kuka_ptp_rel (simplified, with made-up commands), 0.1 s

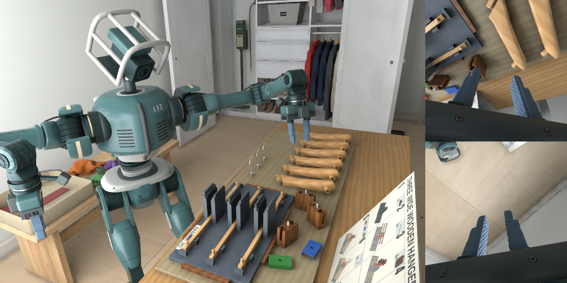R joints 126 75 -114 114 -78 96 -52, 383 -357 170, 1 -1 -100, 100 0 1, 26. L joints 124 94 -99 106 95 -99 6, 372 483 210, 25 -6 -97, 14 99 -3, 46. Torso joints 347. Base. Camera 1189 -259 678, -82 40 -40, 46 89 -6

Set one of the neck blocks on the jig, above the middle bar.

L: PTP_REL {A1 -2.45, A2 -4.17, A3 -1.56, A4 -1.97, A5 -0.31, A6 1.92, A7 7.59}
